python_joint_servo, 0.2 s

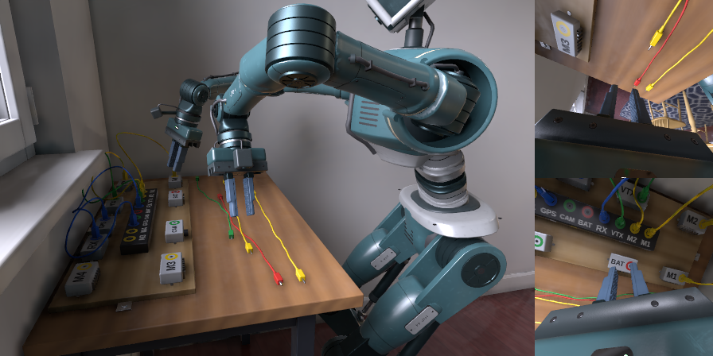R joints 93 21 -96 72 81 -72 9, 618 -94 886, 32 4 -95, 67 -72 19, 23. L joints 110 32 -119 108 99 -95 6, 403 215 882, -12 44 -89, -90 -42 -9, 23. Torso joints 314. Base. Camera 342 861 1155, 2 -95 -30, -100 -2 0
right.servo_j([1.624, 0.369, -1.680, 1.257, 1.414, -1.263, 0.152])
right.gripper.move(0.023)
left.servo_j([1.924, 0.560, -2.076, 1.878, 1.731, -1.660, 0.099])
left.gripper.move(0.023)
torso.move(0.314)
base.move(0.000, 0.000, 0.000)

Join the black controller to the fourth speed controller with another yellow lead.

right.servo_j([1.647, 0.430, -1.693, 1.320, 1.440, -1.349, 0.022])
left.servo_j([1.895, 0.501, -2.064, 1.838, 1.746, -1.665, 0.108])
